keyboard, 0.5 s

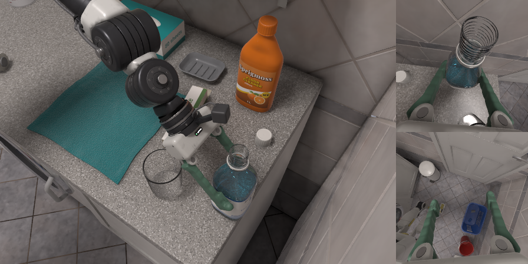R -708 242 -416, 37 91 -17, -14 -12 -98, 124. L 60 548 261, 59 69 -43, -59 0 -81, 68. Camera 637, -2 81 58, 100 2 0

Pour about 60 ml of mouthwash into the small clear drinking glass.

L> a5 r44 w7 i6 e5 l3 x4
